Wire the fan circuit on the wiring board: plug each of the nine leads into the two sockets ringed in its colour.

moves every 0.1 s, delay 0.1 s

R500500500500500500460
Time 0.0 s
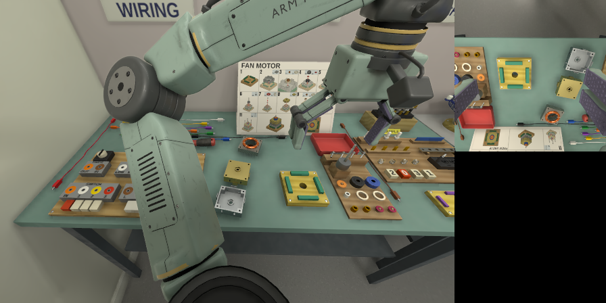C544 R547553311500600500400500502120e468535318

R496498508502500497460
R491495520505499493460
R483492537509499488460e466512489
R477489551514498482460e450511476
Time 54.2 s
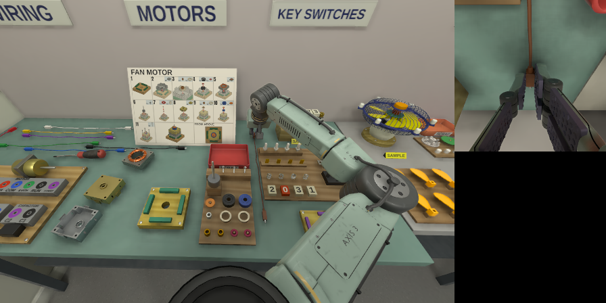C544 R530621406501589545400499502011e574578301

hold
hold
hold
R500491499
R500480498
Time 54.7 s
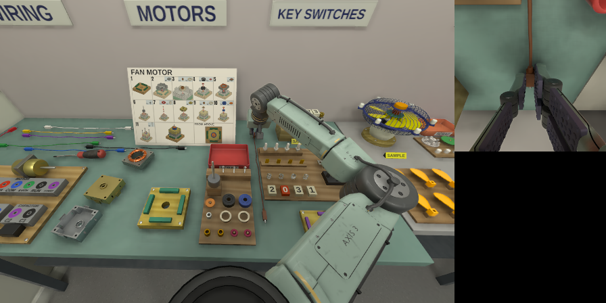C544 R530621406501589545400500502010e574578301

R500468498499505500500e496479504
R500465498497512500500e492474507
R500468498496520500500e486472513
R501476498494526501500e482475516
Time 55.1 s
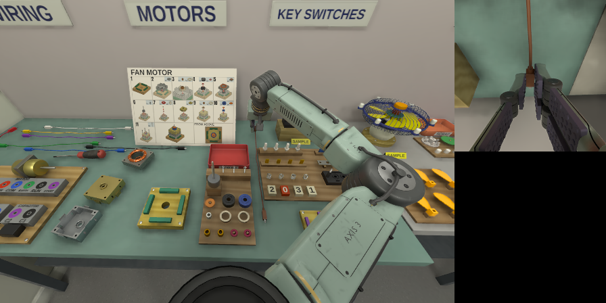C544 R530610406504590544401500510010e572571302

R501479498493530502500e479477518
R501480498493530503500e478481518
R501480498494530504500e478483517
R502480497494530504500
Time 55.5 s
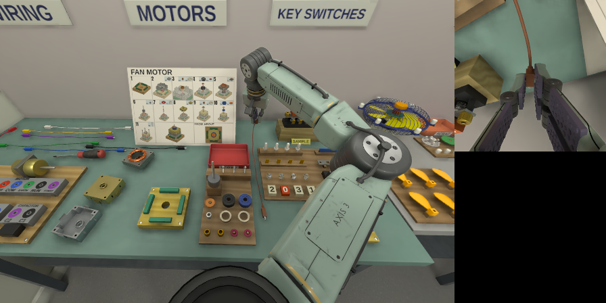C544 R530600405517594530413500549010e564561309

R502478496494530505500
R502477495494529507500
R503475494494529508500
R504474492495529509500e485486507
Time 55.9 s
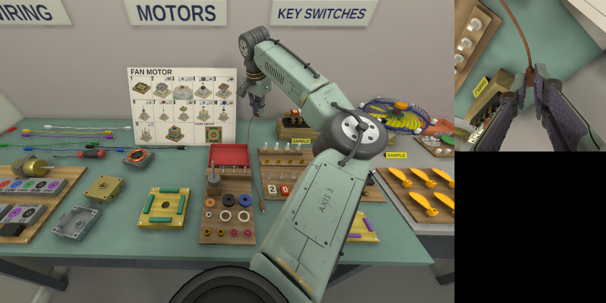C544 R531591403519597514441500581010e555556315

R505471490496529510500e489485503
R505469489497528512500e494487499
R505467487498526514500
R506465485498525515500
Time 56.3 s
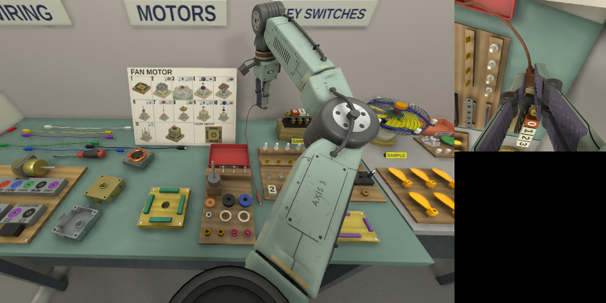C544 R533579399507600502480499598010e551550317

R507461483499524516500
R508458481501522518500
R507456480503518518500e517489480
R507456480504514518500e518489478
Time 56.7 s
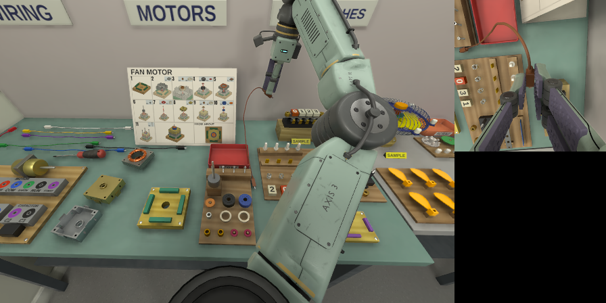C544 R536562392484599503515500599010e554547312

R507455481505511518500e516491480
R507455481505508519500e514494483
R506457482505505519500e512495484
R503455482506503519500
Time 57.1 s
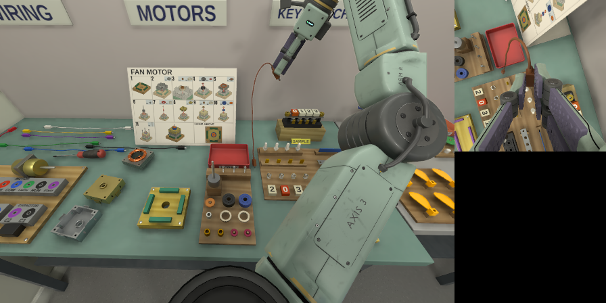C543 R539543384460591514532500595010e561543304

R493457486507502518500
R482459491507501518500
R472472499506500517500
R467485506505500515500
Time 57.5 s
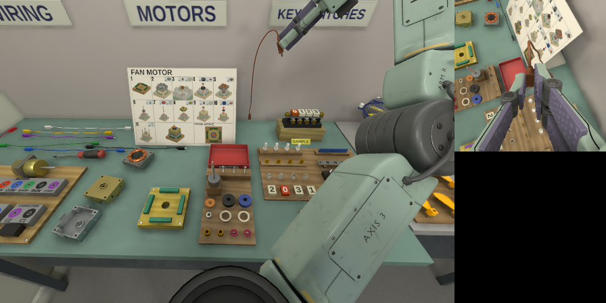C543 R536525378439575524536500593010e564542299

R470495509504500510500
R478498507502500505500e501507502
R488499504501500502500
hold
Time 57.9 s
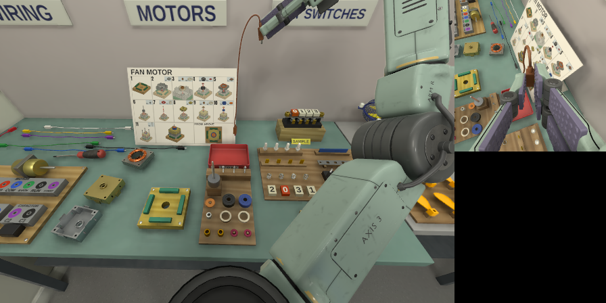C544 R524521380428564527536500593010e566547301

hold
R500501500
hold
hold
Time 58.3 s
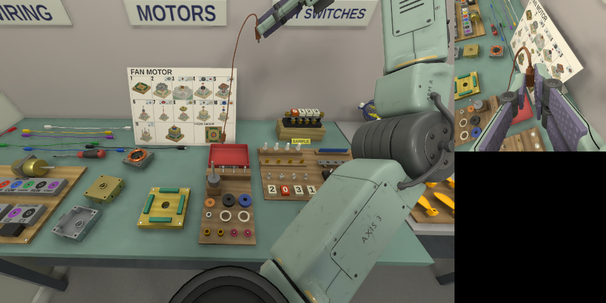C544 R523521381428563528536500593010e566547301

hold
hold
hold
B500502500
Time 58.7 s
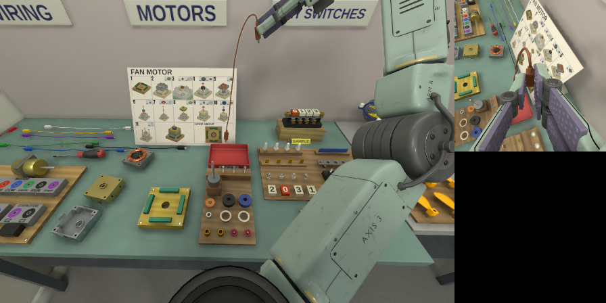C544 R523521381428563528536500593010e566547301

B500506500
B500509500
B500511500
B500514500
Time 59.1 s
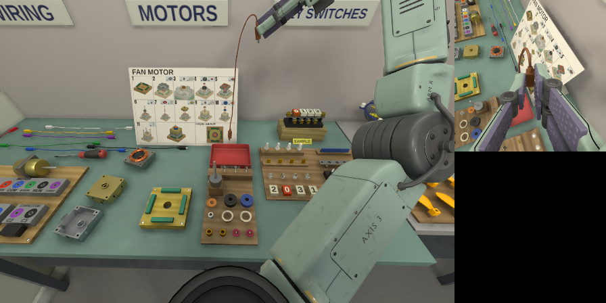C544 R523521381428563528536500593010e566547301

B500517500
B500520500
B500523500
B500525500
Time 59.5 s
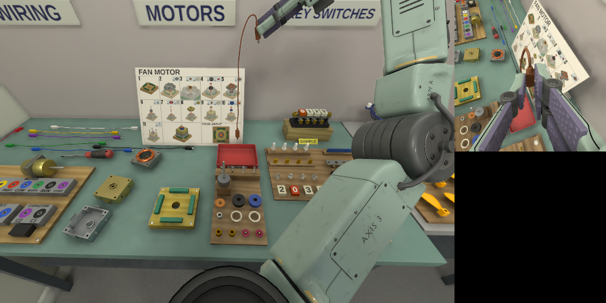C544 R523521381428563528536500593010e566547301

B500527500
B500529500
B500532500
B500535500
